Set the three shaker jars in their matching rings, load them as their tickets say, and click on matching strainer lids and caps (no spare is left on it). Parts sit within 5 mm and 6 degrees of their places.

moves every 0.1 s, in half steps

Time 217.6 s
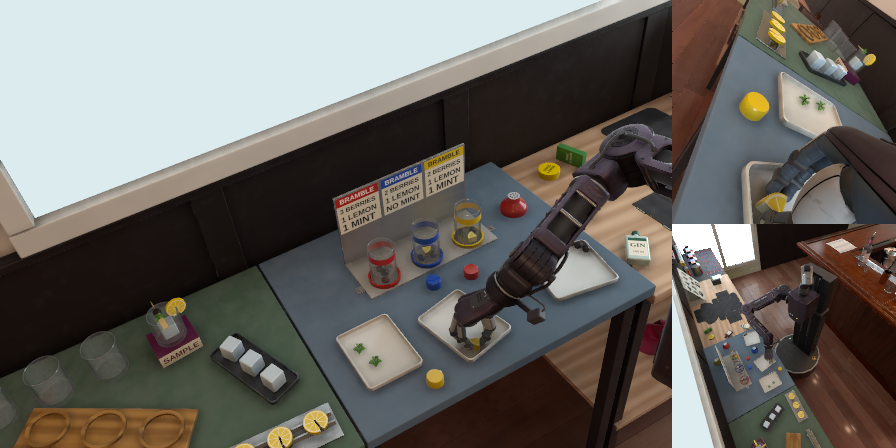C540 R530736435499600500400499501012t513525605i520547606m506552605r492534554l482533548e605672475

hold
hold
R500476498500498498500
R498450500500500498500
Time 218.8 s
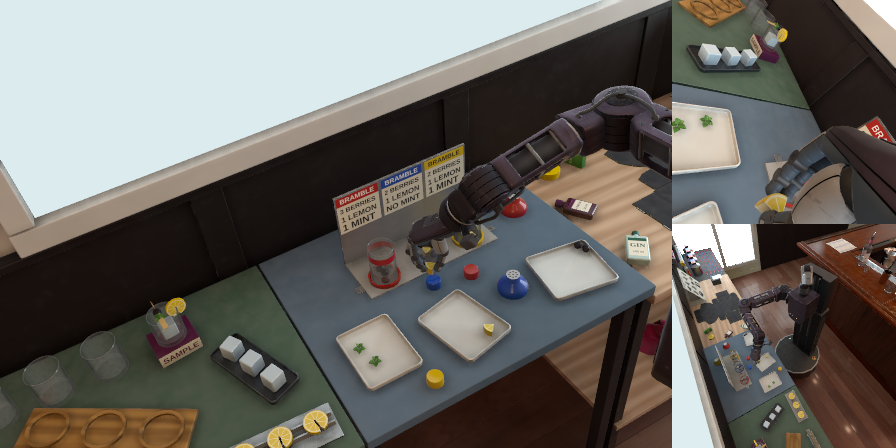C540 R512704459501600499408501538012t513525605i520547606m505552605r492535552l482533547e597652475

R431474586502534500500
R429482588502534502500
R429492586502534502500
R433506582502532502500
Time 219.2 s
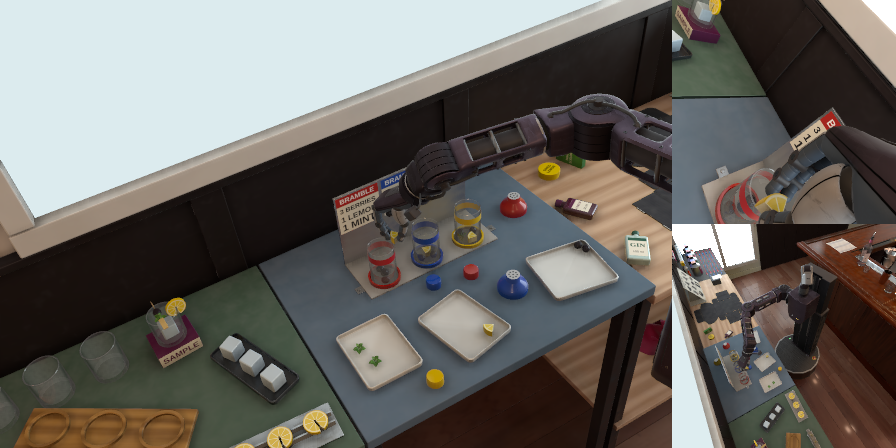C540 R499701475501600499418501557012t513525605i520547606m505552605r492535552l482533547e586651469

R452534561502520500500
R472558534502508500500
R487562515
R496550502
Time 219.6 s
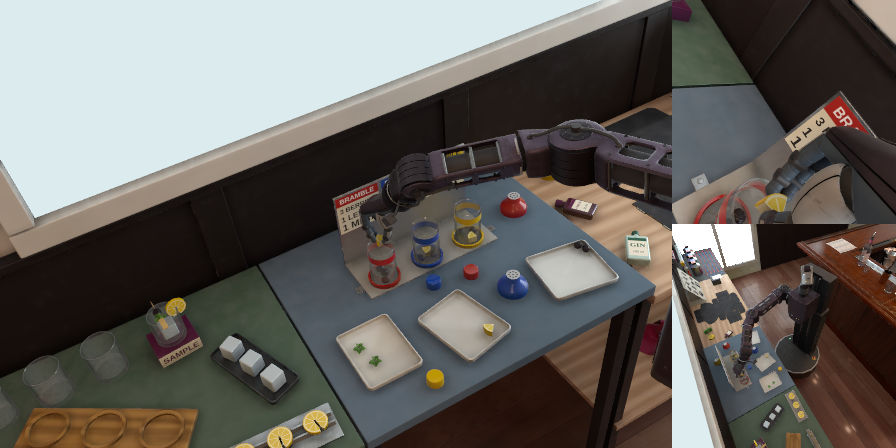C540 R492711485501600499424501565012t513525605i520547606m505552605r492535552l482533547e577657462

R500528498
hold
hold
hold
Rt500503500i500499500m500499500
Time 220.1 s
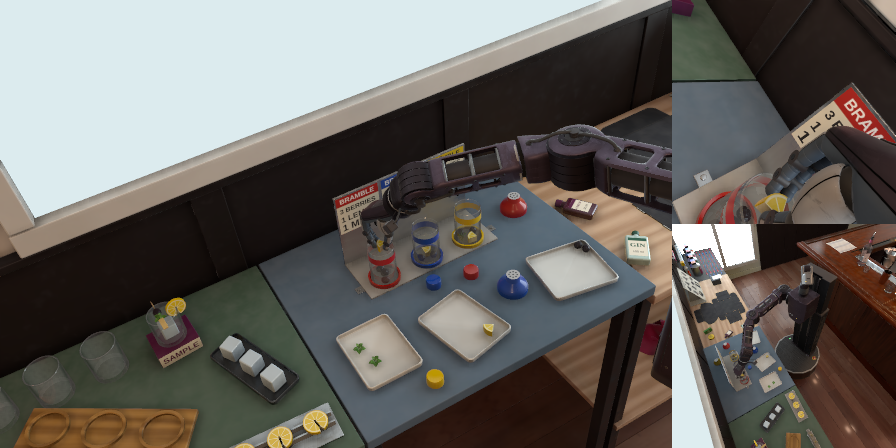C540 R492714485501600500424501565012t513525605i520547606m506552605r492535552l482533547e576659462

Rt499500500i500499500m500499500
Rt500498500i500502500m500502500
Rt500496500i500504500m500504500
Rt501491499i501514499m500510499r500500501l500500501
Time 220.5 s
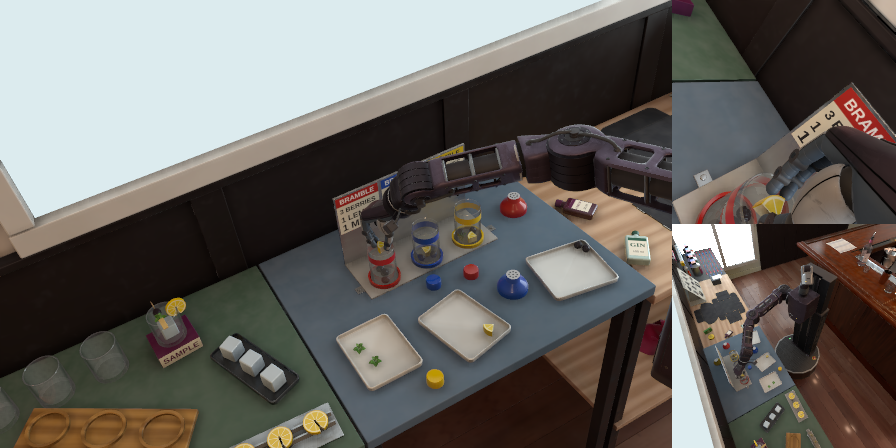C540 R492714485501600500424501565018t512522605i520550606m506555606r492535552l482533547e576659462

Rt500494500i500512500m500507500r500500502
Rt500497500
Rt500501500r500500502l500500501
Ri500501500l500500501
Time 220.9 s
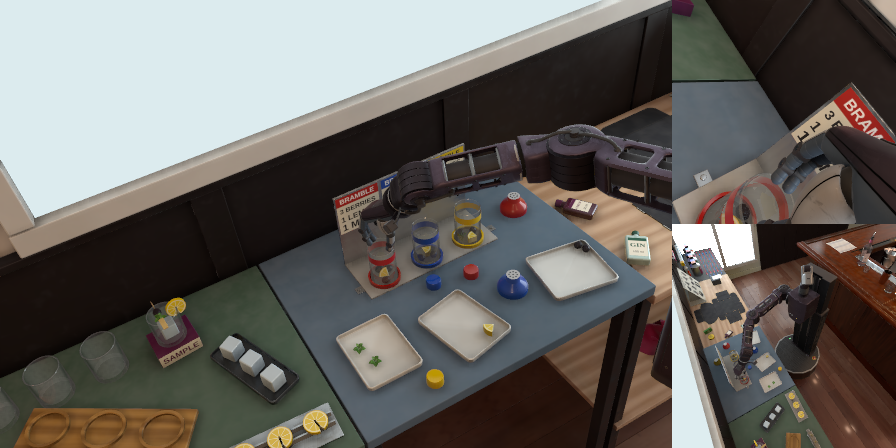C540 R492714485501600500424501565030t513518605i520560606m506561606r492534555l482533549e576659462

Rl500500502
R502488498r500499501
R502470498
R499456482
R495456454500496502500
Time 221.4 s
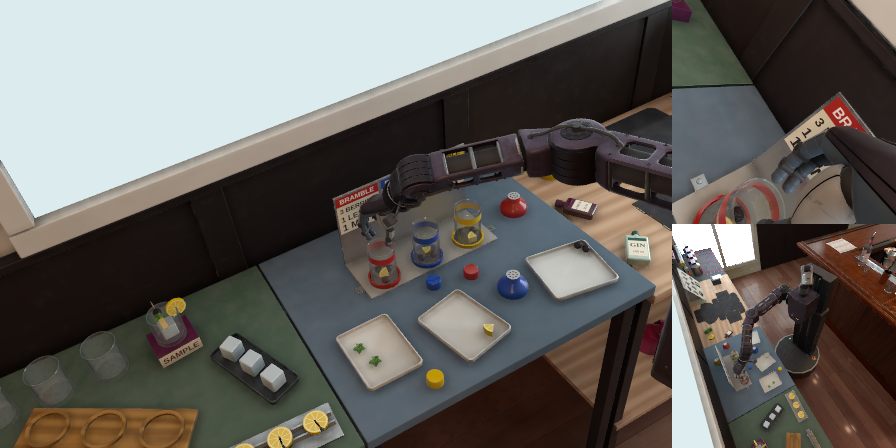C540 R492709484501600500424500565030t513518605i520561605m506561606r492534556l482533550e577656463

R492470426500492502500
R491488410500488500500
R488504401500488498500
R488512399500488500500
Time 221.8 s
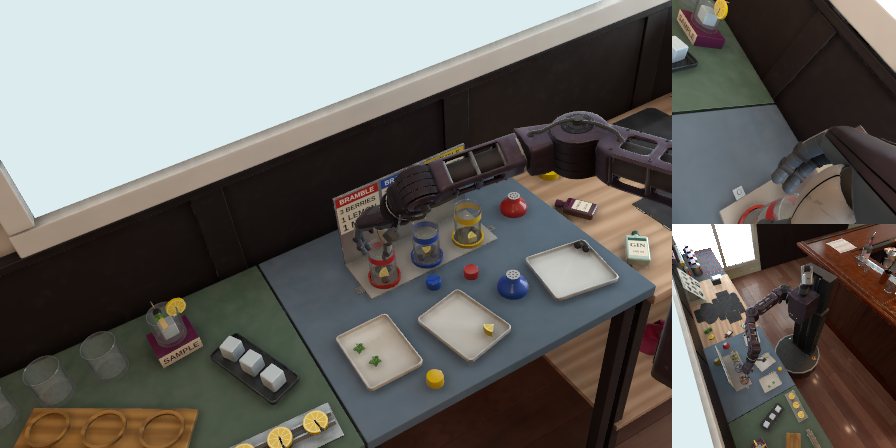C540 R490705469500600500420500560030t513518605i520561606m506561606r492533556l482533550e576654462

R490520398500488500500
R490526404500488500500
R490534406500488500500
R491542410500488500500e478536469
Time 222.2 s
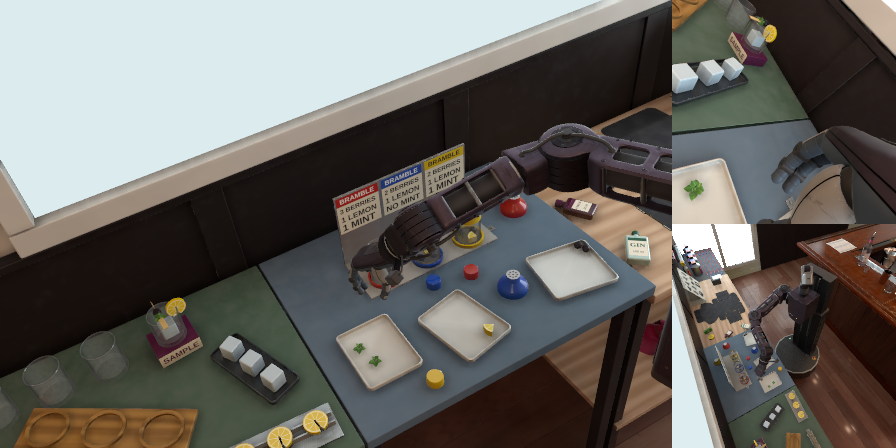C540 R487711446500600500415500552030t513518605i520561606m506561606r492533556l482533550e571656457

R493552418500488500500e482562467
R494560432500492500500e484572463
R495564450500496500500e488558467
R496554472e495538476
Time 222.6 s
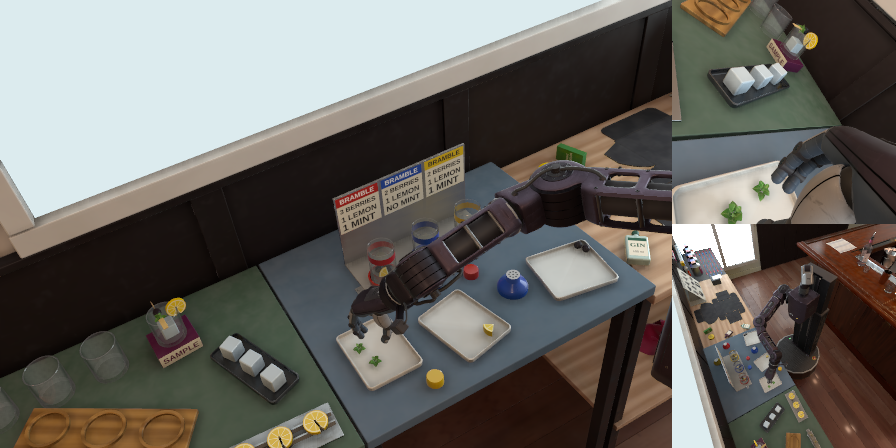C540 R485723432500600500412500547030t513518605i520561606m506561606r492533556l482533550e568668450

R499538486
hold
hold
hold
hold
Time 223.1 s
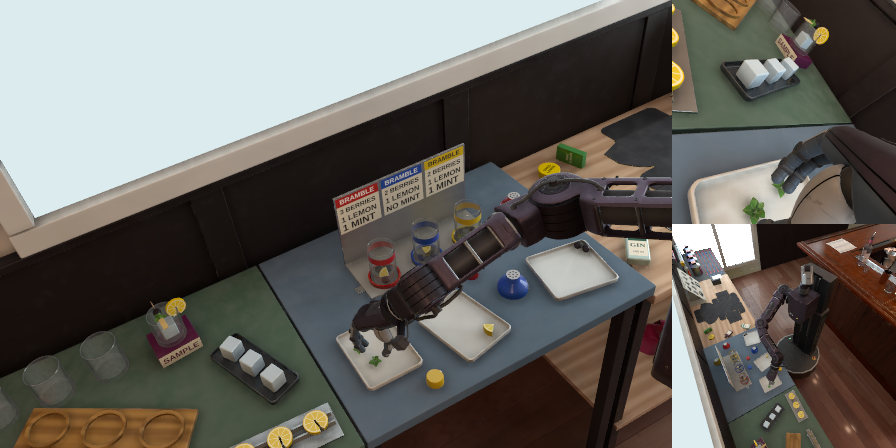C540 R485728431500600500411500547030t513518605i520561606m506561606r492533556l482533550e567672448

hold
R502500500
hold
R500500500
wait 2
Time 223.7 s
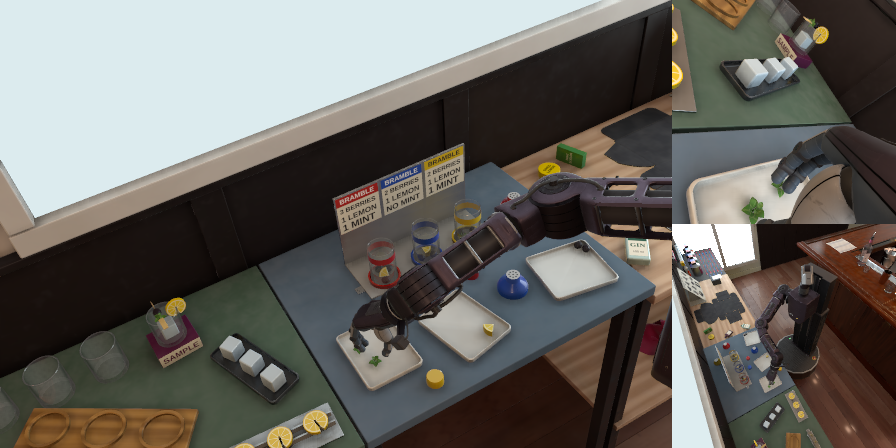C540 R485728431500600500411500547030t513518605i520561605m506561606r492533556l482533550e567672448

R502518498
R500536496e503528488
R500540496e505536486
R500530498e505530488
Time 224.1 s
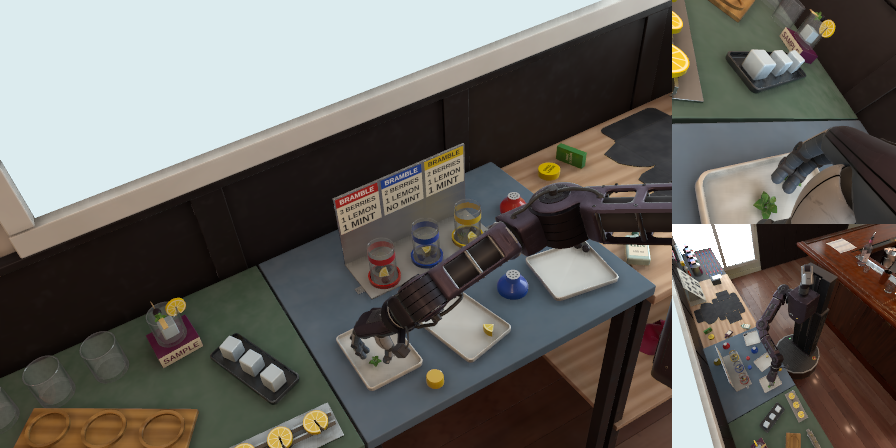C540 R485734431500600500411500546030t513518605i520561606m506561606r492533556l482533550e568676446

hold
R502504500
hold
hold
Rt500505500i500494500m500494500
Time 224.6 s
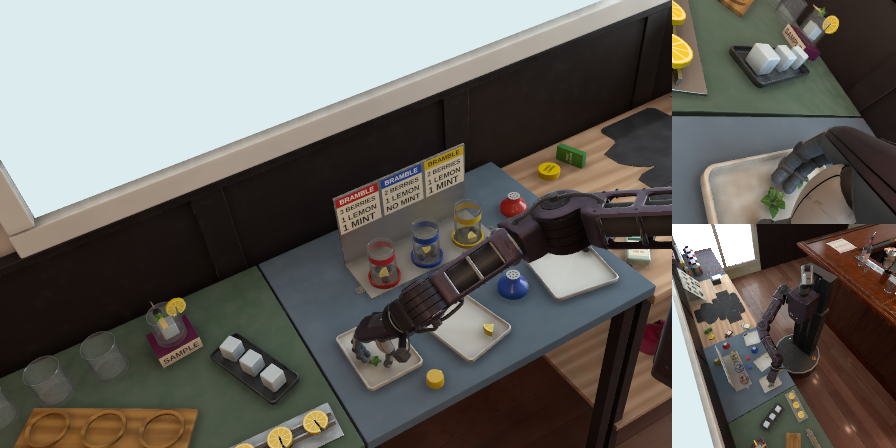C540 R485736431500600500411500547030t513518605i520560606m506561606r492533556l482533550e568678445

hold
R500500498t500506500i500494500m500494500
Rt500505500i500495500m500495500
Rt500502499i500498499m500498499
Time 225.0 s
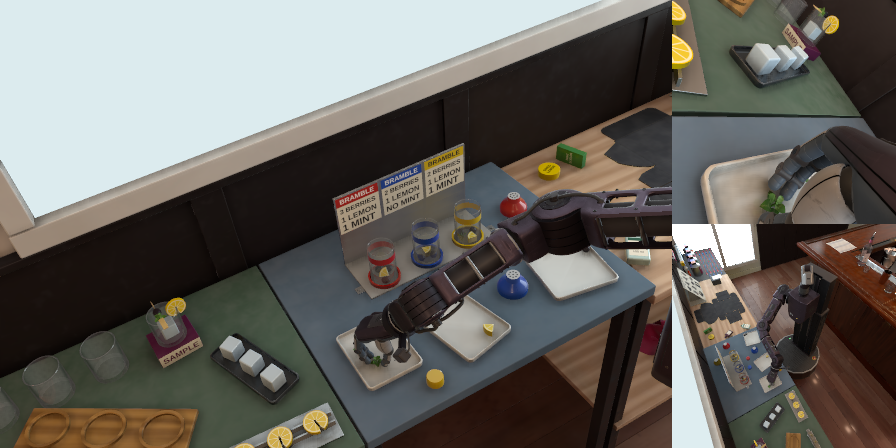C540 R485736431500600500411500547016t513524605i520553606m506553606r492533556l482533550e568678445

Rt500503499i500497499m500498499r500500499l501500499
Rt500503499m500498499r500500498l501500498
hold
Rr500501498
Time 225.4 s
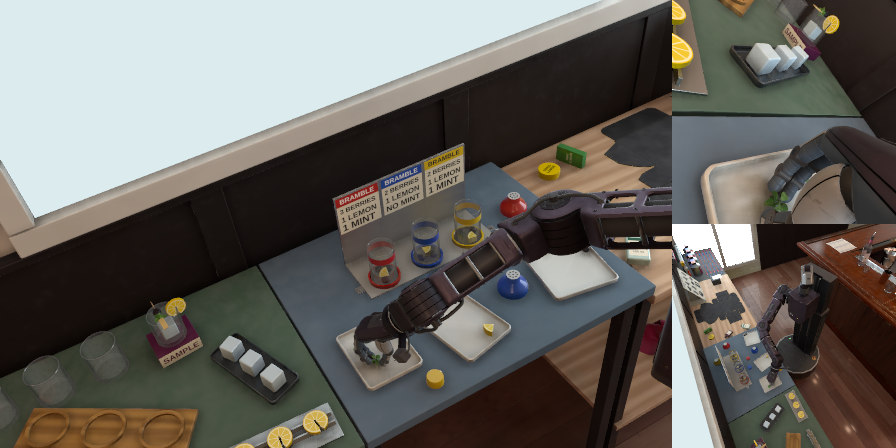C540 R485736431500600500411500547012t513526604i520551605m506552605r492533554l483533549e568678445

hold
hold
R502486498
R502472498
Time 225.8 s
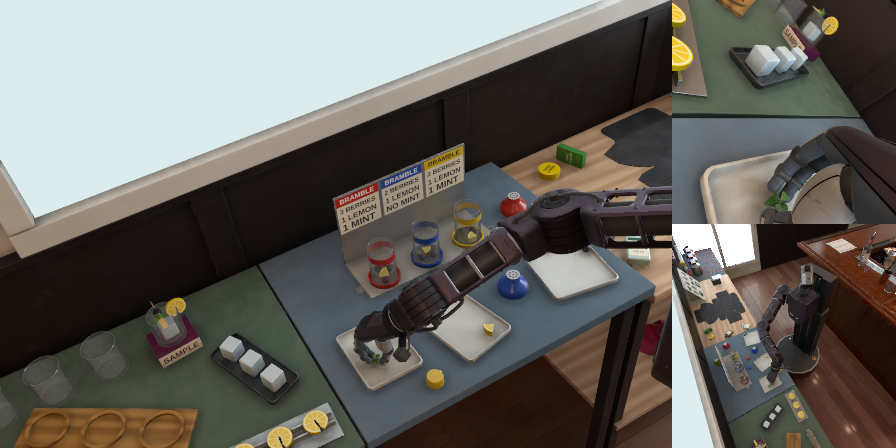C540 R485734431500600500411500547012t513526604i520551605m506552605r492534553l483533548e568678445

R500462500
R500464500
R500476498
R500490498
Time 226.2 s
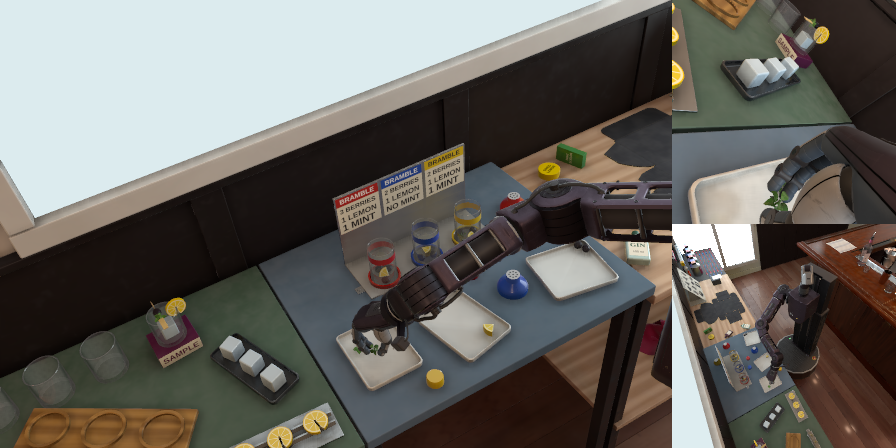C540 R485728431500600500411500547012t513526604i520551605m506552605r492534553l483533548e568674447

hold
hold
hold
hold
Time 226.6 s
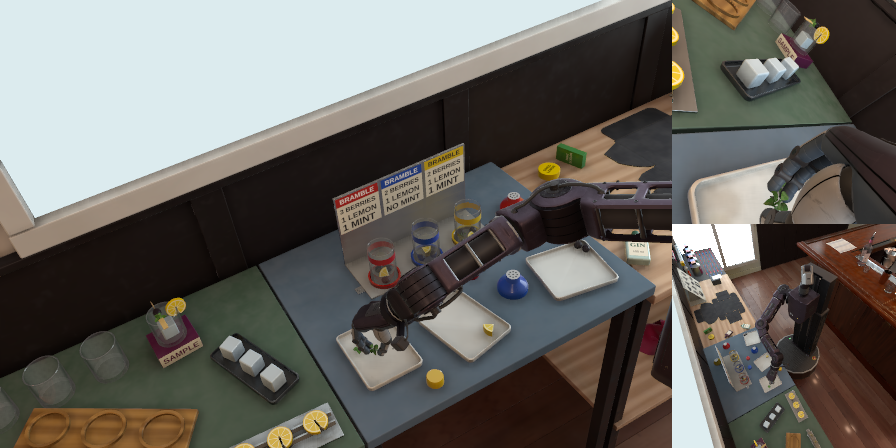C540 R485728431500600500411500547012t513526604i520551605m506551605r492534553l483533548e568674447

R502500498
hold
hold
hold
R500482502
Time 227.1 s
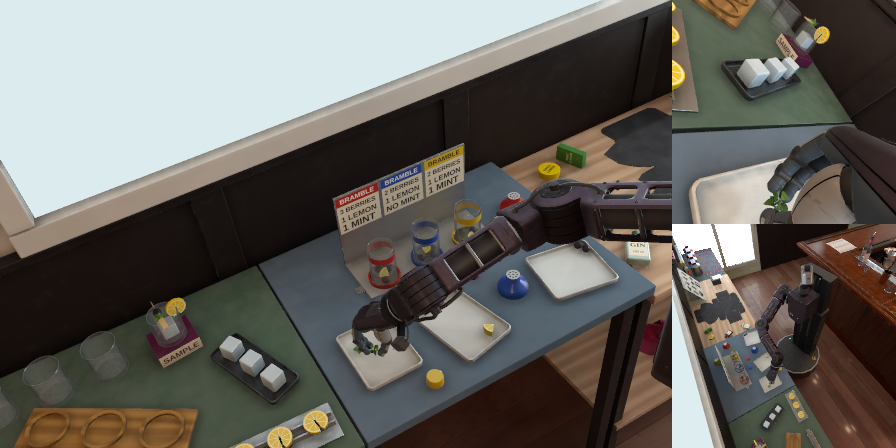C540 R485729431500600500411500547012t513526604i520551605m506551605r492534553l483533548e568674447

R500462506
R503446518
R504440530
R507440546
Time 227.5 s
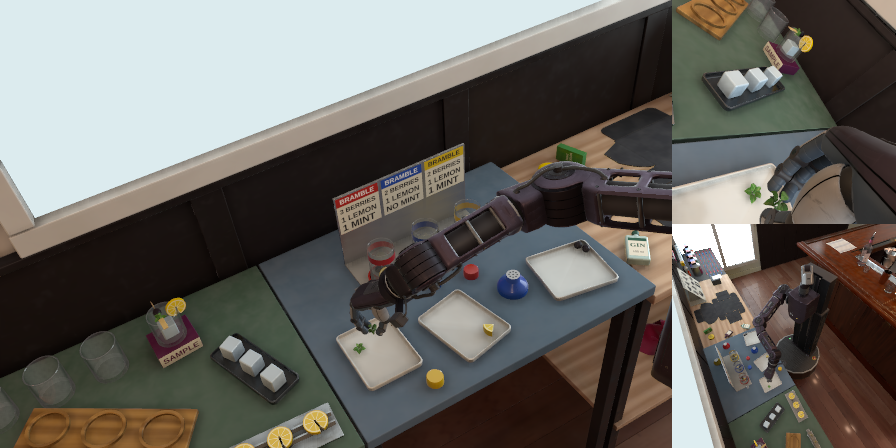C540 R485719434500600500412500547012t513526604i520551605m506551605r492534553l483533548e569668451

R510444558
R510448570
R509454576
R509460586e526484530
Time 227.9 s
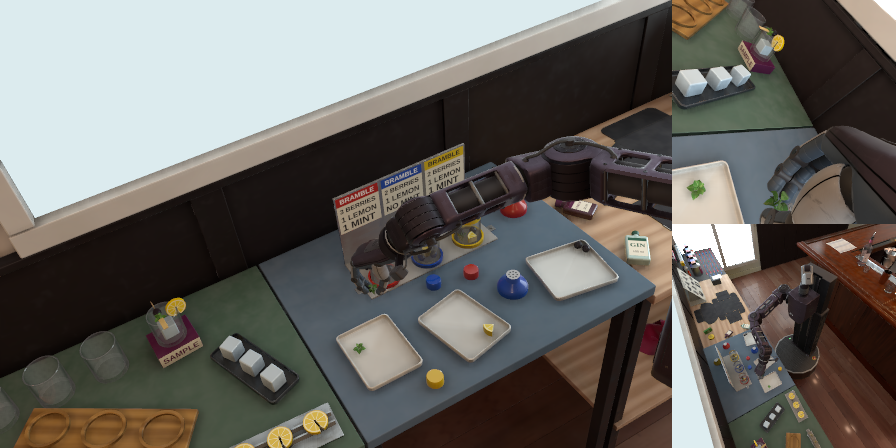C540 R488707451500600500411500546012t513526604i520551605m506551605r492534553l483533548e573662458

R512466595
R514472599
R514478601500500500500
R514490601
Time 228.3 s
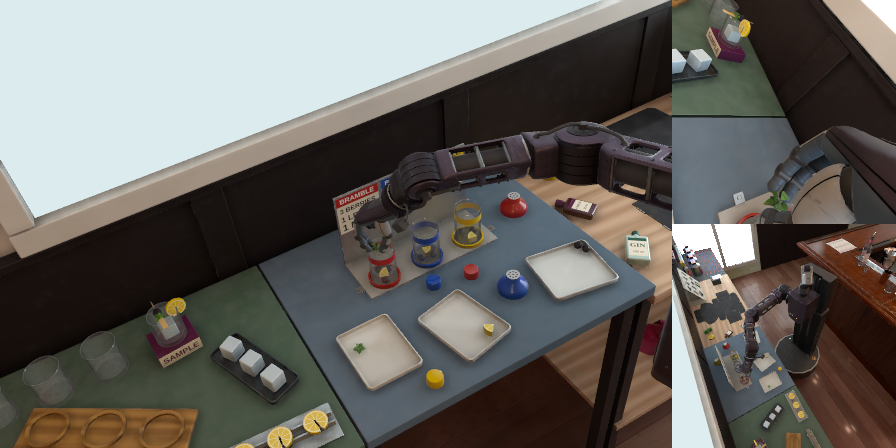C540 R491702472500600500411500546012t513526604i520551605m506551605r492534553l483533548e579659464

R512502595
R508530568
R504556534
R501560510
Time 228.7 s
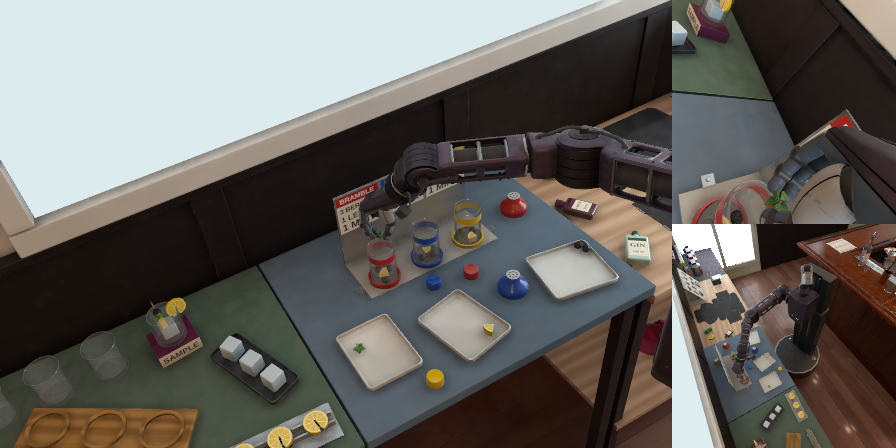C540 R492708484500600500411500546012t513527604i520551605m506551605r492534553l483533548e580661464

R500544500
R500522498
R502508498
hold
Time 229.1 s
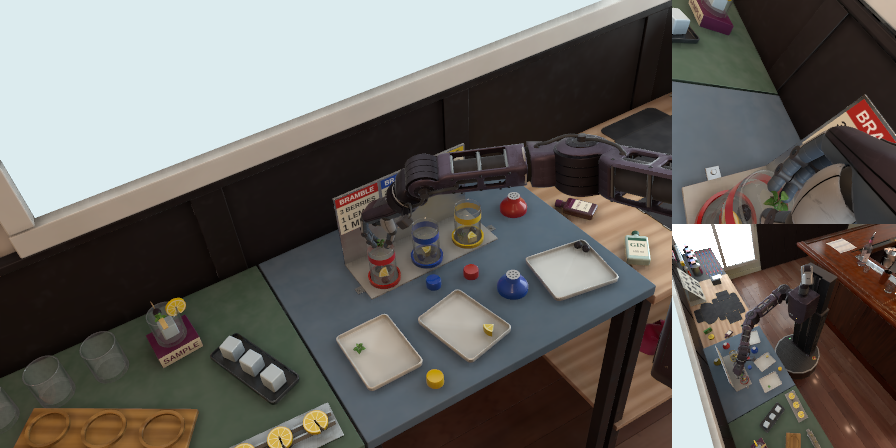C540 R493714485500600500411500546012t513527604i520551605m506551605r492534553l483533548e580665463

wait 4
R498496498
hold
R500498496
hold
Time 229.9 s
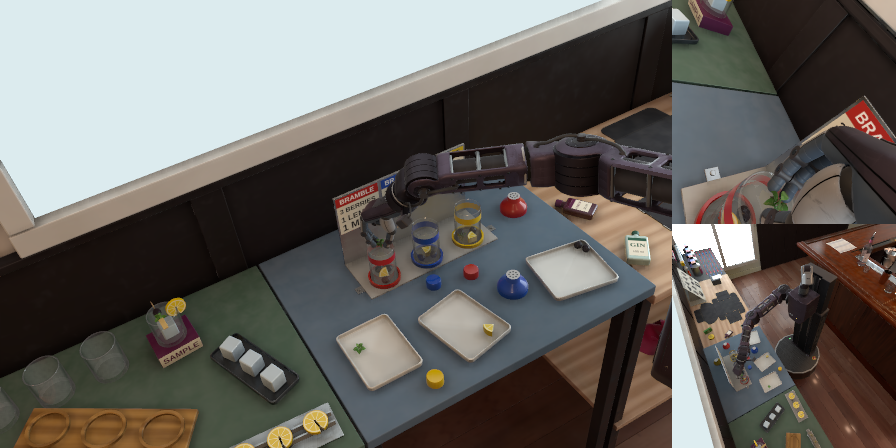C540 R492714485500600500411500546012t513527604i520551605m506551605r492534553l483533548e580664463

hold
hold
Rt501500500
Rt500498500i500502500m500502500
Rt500495500i500505500m500505500
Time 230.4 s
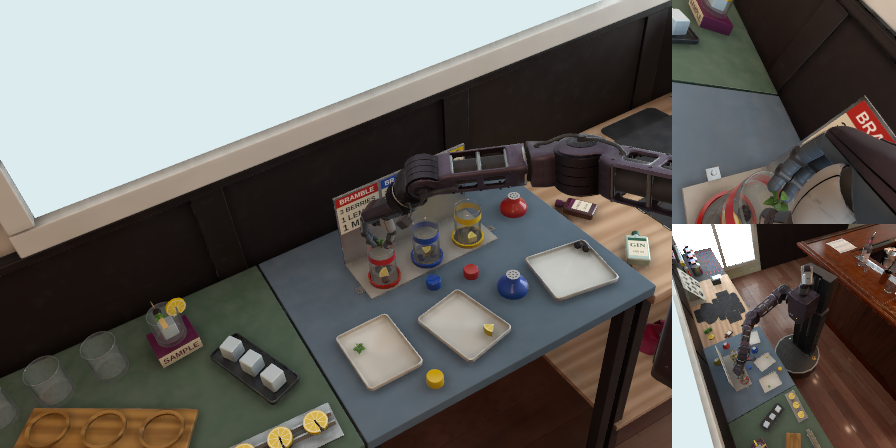C540 R492714485500600500411500546013t513526604i520551605m506552605r492534553l483533548e580665463

Rt499493500i500508500m500508500r500500501
Rl500500501
Ri500505501m500504501r500500502
R500498498t500498501m500502501l500500501
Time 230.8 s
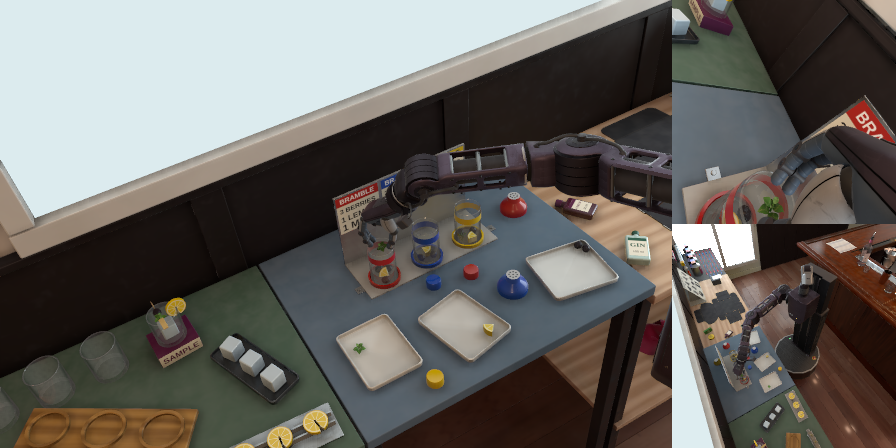C540 R492714485500600500411500546027t513520604i520559605m506559605r492534554l482533549e580665463

Rl500500501
hold
R500490498
R500476498
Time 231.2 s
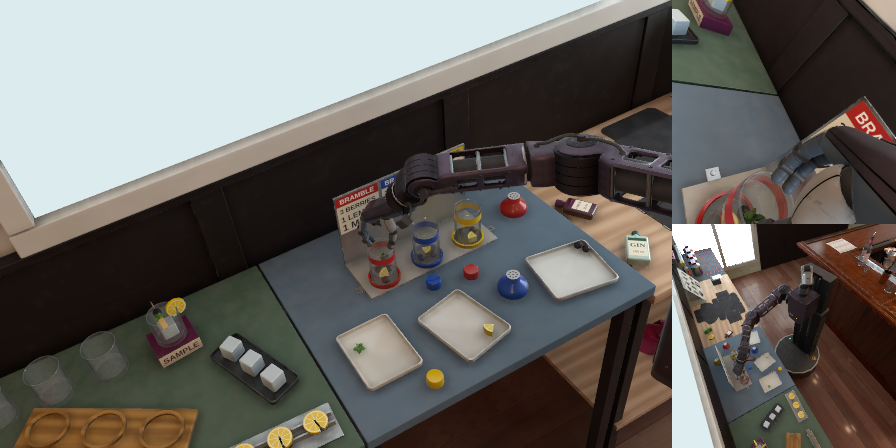C540 R492713485500600500411500546029t512518605i520560606m506560606r492534555l482533550e580664463

R502466498
R502460498
R500468498
R500484498
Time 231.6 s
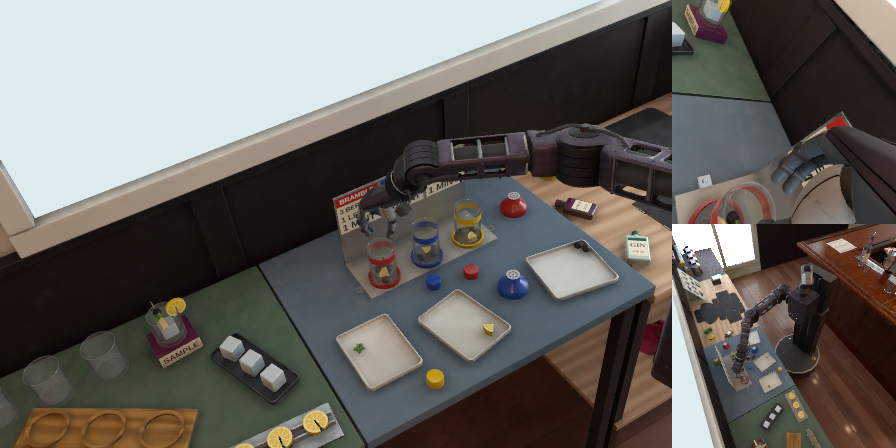C540 R492706485500600500411500547029t512518605i520560606m506560606r492534555l482533550e580661465

hold
hold
hold
hold
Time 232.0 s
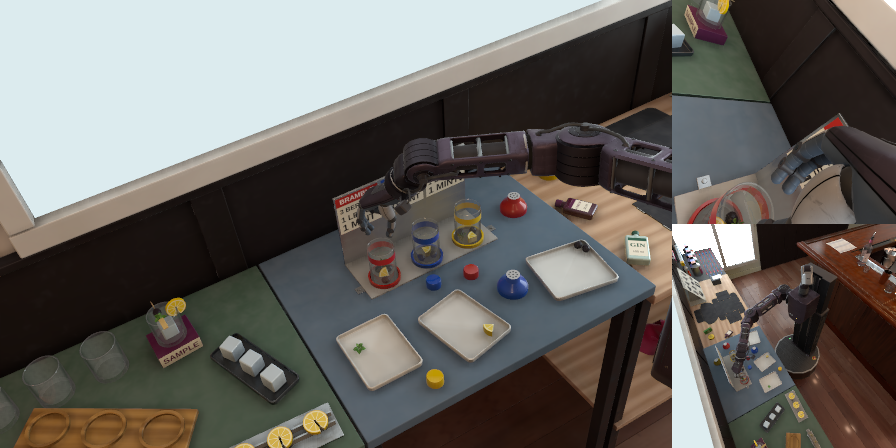C540 R492706485500600500411500546029t512518605i520560606m506560606r492534555l482533550e580660465

hold
hold
hold
hold
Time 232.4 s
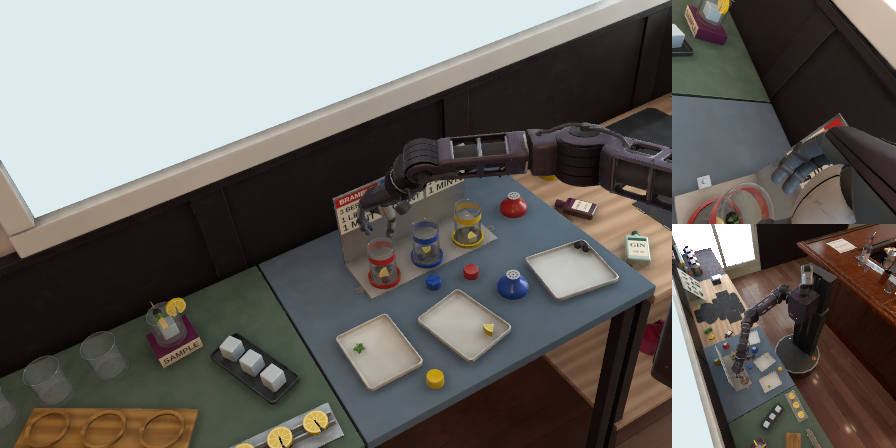C540 R492706485500600500411500546029t512518605i520560606m506560606r492534555l482533550e580660465

hold
hold
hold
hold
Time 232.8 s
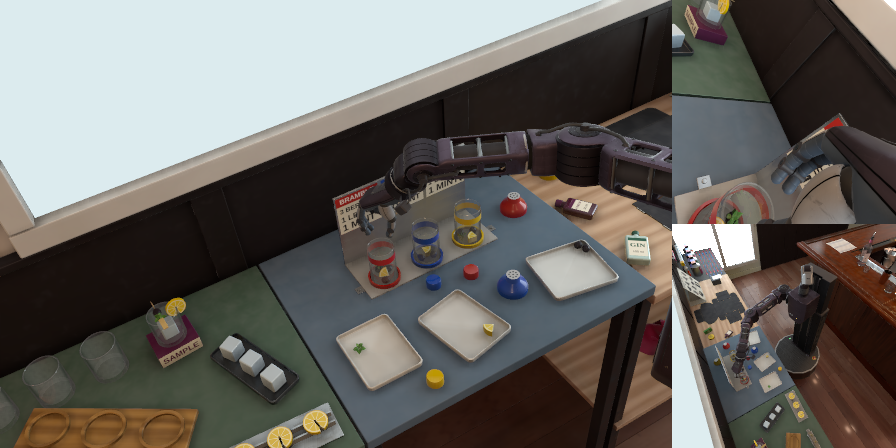C540 R492706485500600500411500546029t512518605i520560606m506560606r492534555l482533550e580660465

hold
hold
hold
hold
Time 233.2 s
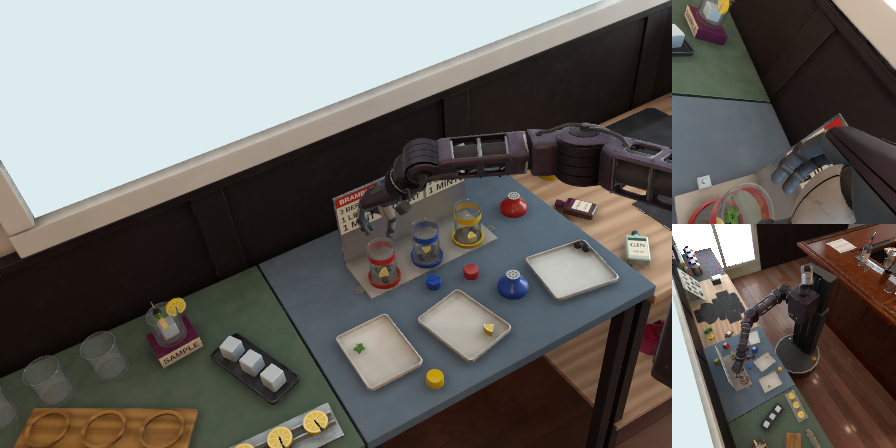C540 R492706485500600500411500546029t512518605i520560606m506560606r492534555l482533550e580660465

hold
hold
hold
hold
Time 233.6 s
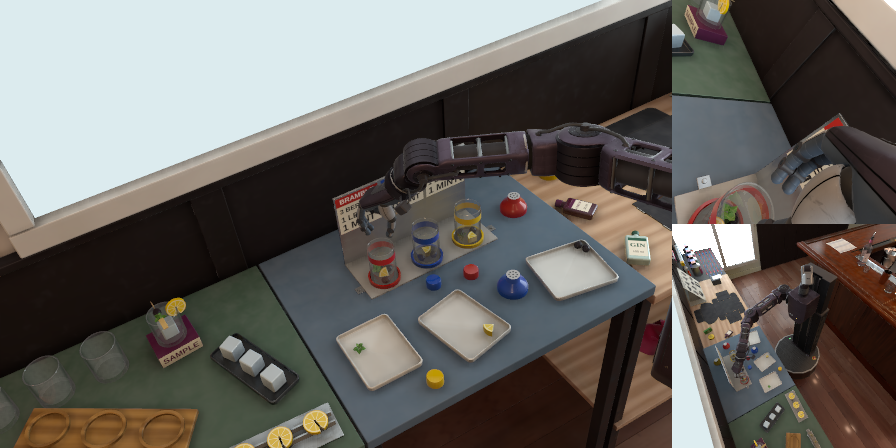C540 R492706485500600500411500546029t512518605i520560606m506560606r492534555l482533550e580660465

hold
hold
R516488493t500496500i500504500m500504500
R535478488
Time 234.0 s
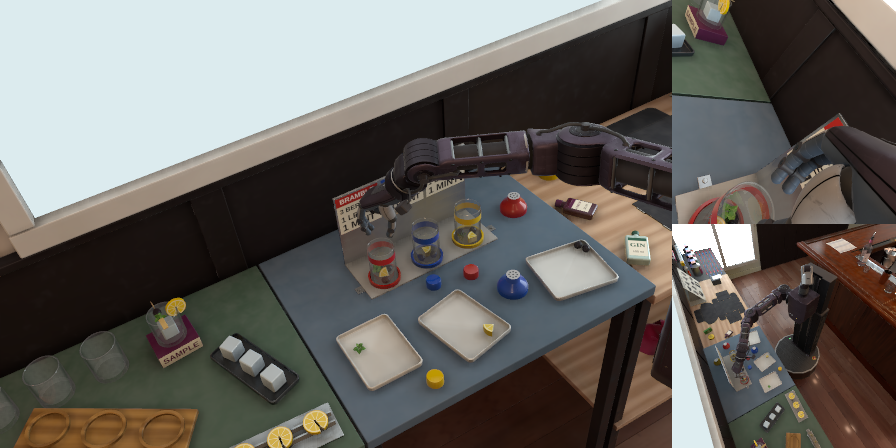C540 R493705484500600500411500546031t512518605i520561606m506561606r492534555l482533550e581660466

R561480484
R583488479
R595496474
R599502474e593510538
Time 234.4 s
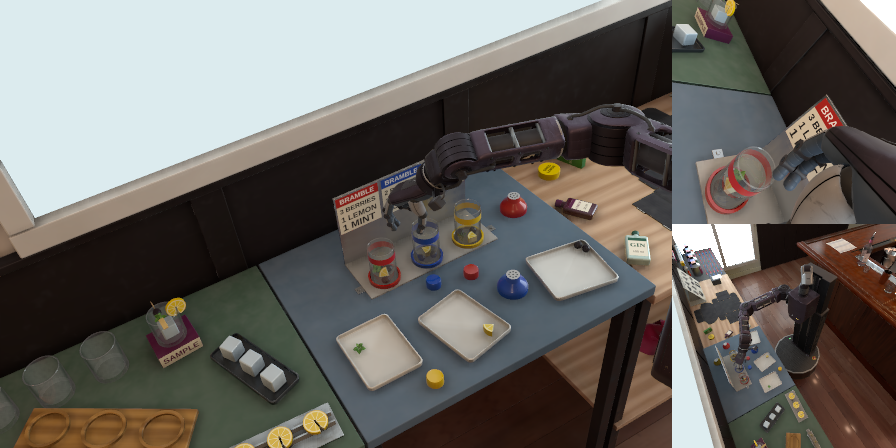C540 R509702480499600501411499547037t512515605i520564606m506564606r492534555l482533550e598659475

R599508474e592512530
R599512474e590516523
R598518472e587512517
R596524472
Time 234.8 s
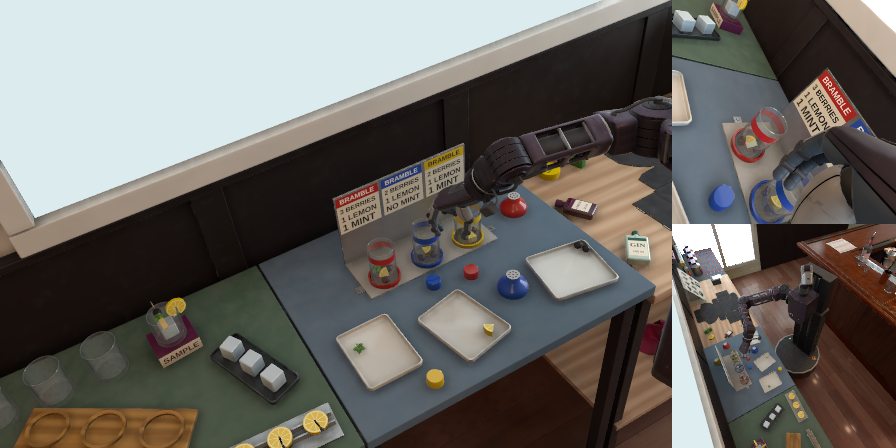C540 R529705475499600501411499547037t512515605i520564606m506564606r492534555l482533550e617662480

R595532474
R593538476
R583548477
R569556480
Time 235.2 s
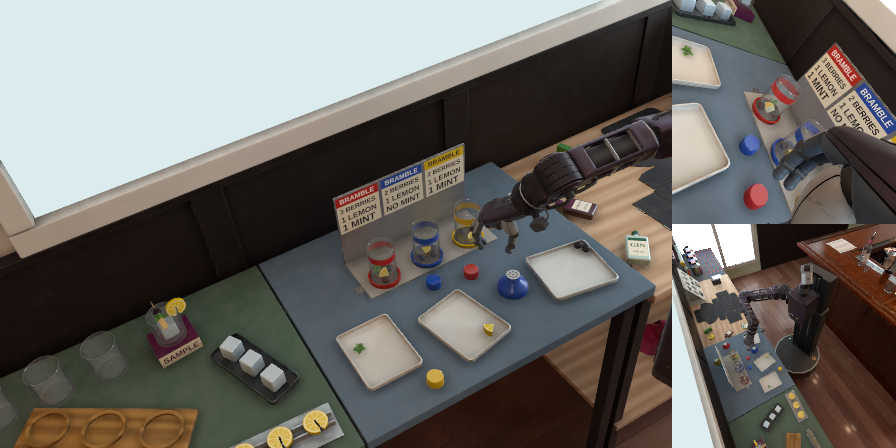C540 R546711471499600500411499547037t512515605i520564606m506564606r492534555l482533550e634665480

R545554485
R524544493
R508528496
hold
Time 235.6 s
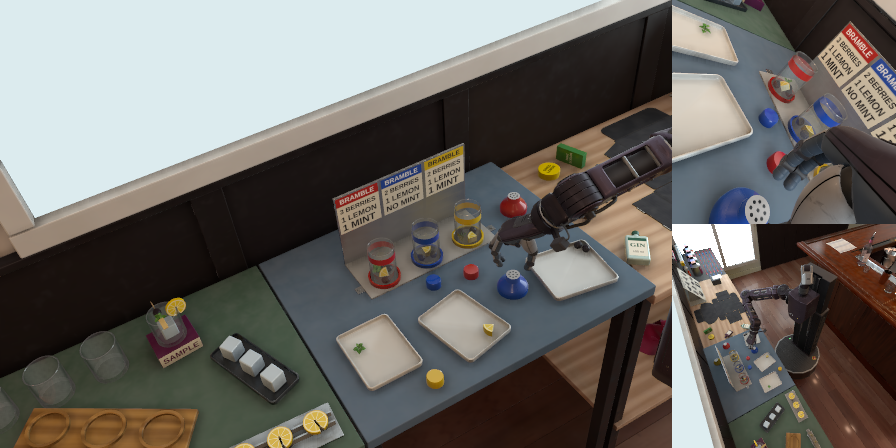C540 R555721468500600500411500547037t512515605i520564606m506564606r492534555l482533550e640669478

hold
hold
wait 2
R498500500
hold
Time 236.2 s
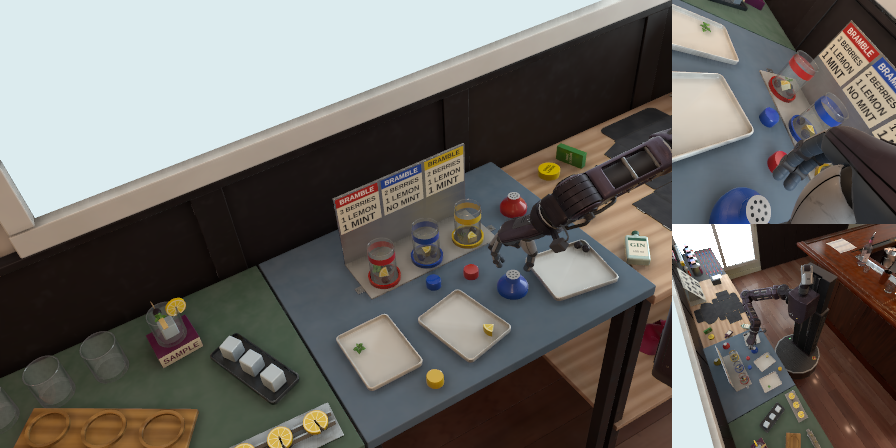C540 R555722468500600500411500546037t512515605i520564606m506564606r492534555l482533550e640669478

hold
hold
R500518498
R500536498
R500540498
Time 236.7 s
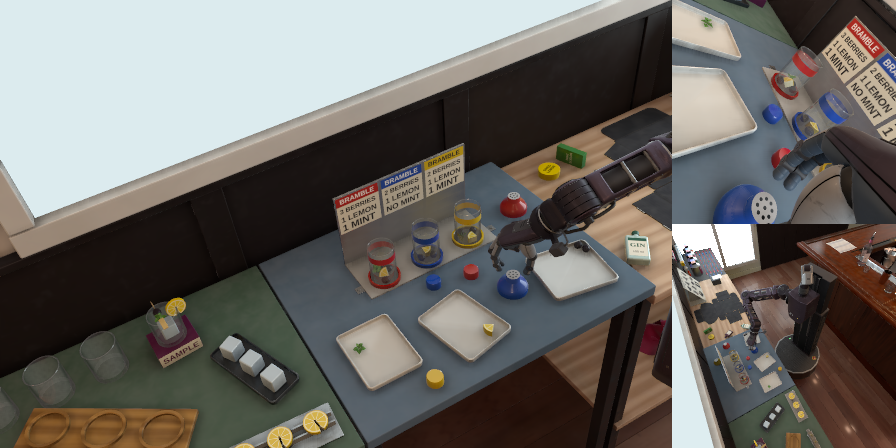C540 R555726468500600500411500546037t512515605i520564606m506564606r492534555l482533550e639671478

R500530498
R500516498
R500506498
hold
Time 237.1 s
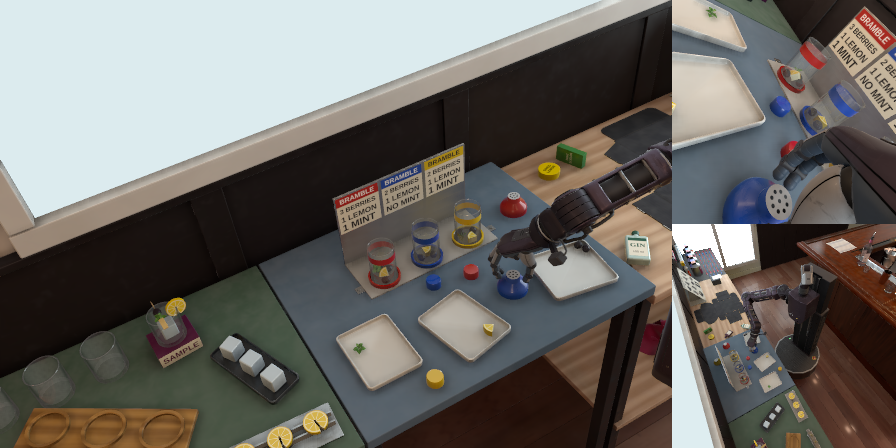C540 R555730468500600500411500546037t512515605i520564606m506564606r492534555l482533550e639673477

hold
Rt500507500i500494500m500494500
hold
Rt500507500i500494500m500494500
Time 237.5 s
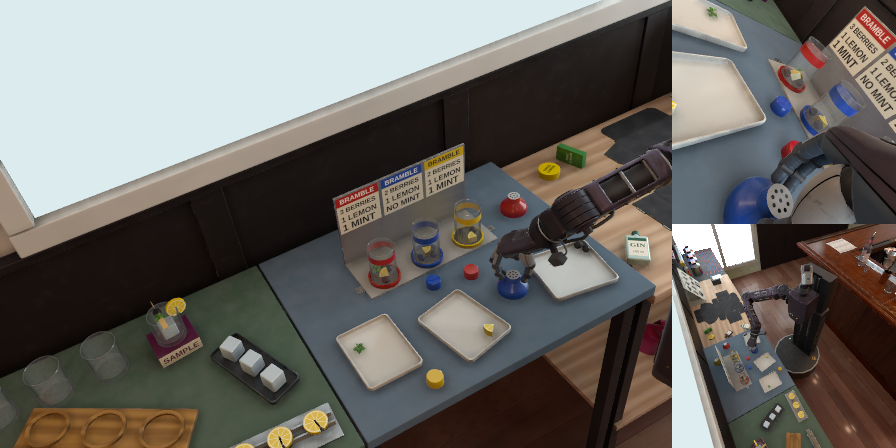C540 R555730468500600500411500546027t512520605i520559606m506559606r492534555l482533550e639674477

Rt500506500i500494500m500494500
Rt500505500i500494500m500494500
Rt500500499m500499499
Rt502518494i499492497m499492496r500500499l500500499
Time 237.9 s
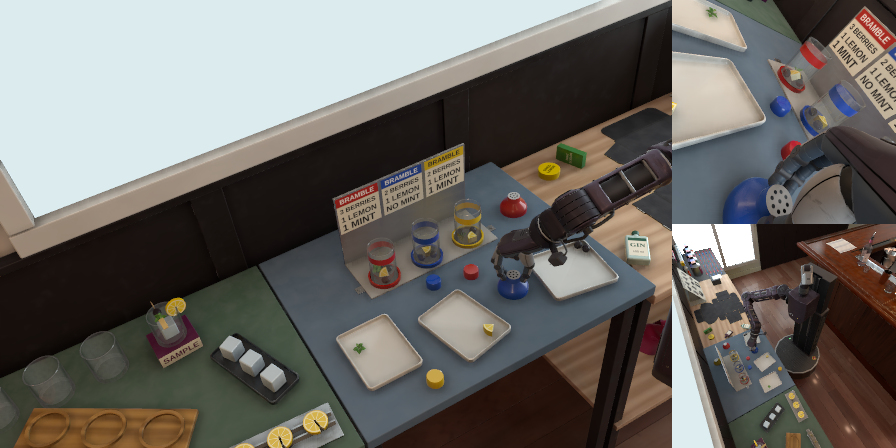C540 R555730468500600500411500546023t512521605i520555606m506556606r492534555l482533550e639673477

Rt504535484i497485494m499485492r500500497l500500498
Rt507545474i497478490m499479489
Rt506542475l501500498
Rm501479489r500500498l501501498
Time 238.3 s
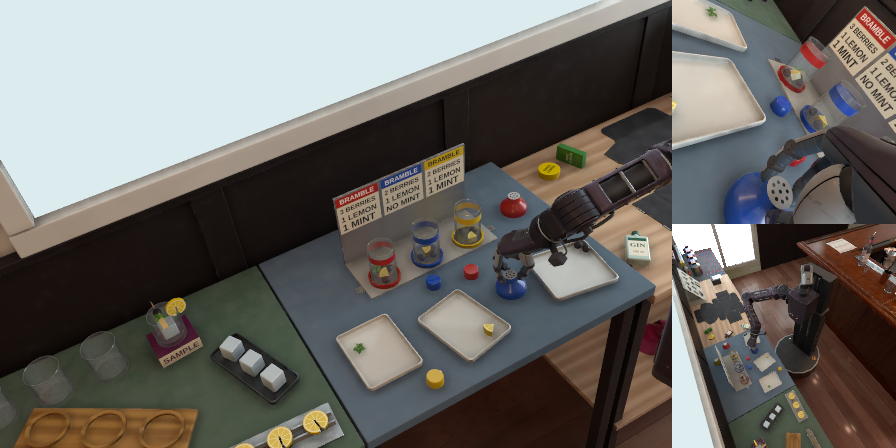C540 R555730468500600500411500546011t510529603i529553605m500551603r492534552l482533548e639674477

Rt509536478i487477489m504484492r500500498
Rt510532481m505485492r500500498l500500498
R500496498t509525488i488478491m504488495r499500498l500500498
R500480500t503525487i487471488r499500498
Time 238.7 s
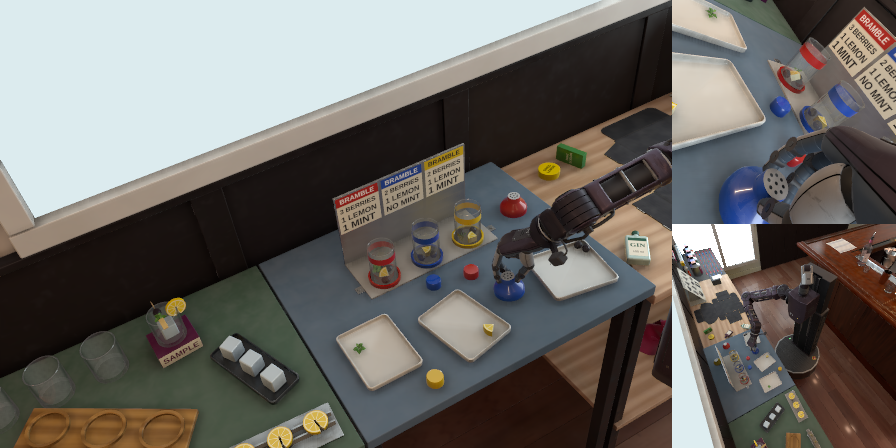C540 R555729468500600500411500546012t519530602i532559605m506550604r492534550l482533545e639673477

R498456502t497522490i486469488m499494497r500500498l500500498
R489430509t498523489i485470487r500501498l500501498
R475416516
R456418529t495523489i492468487m501498498
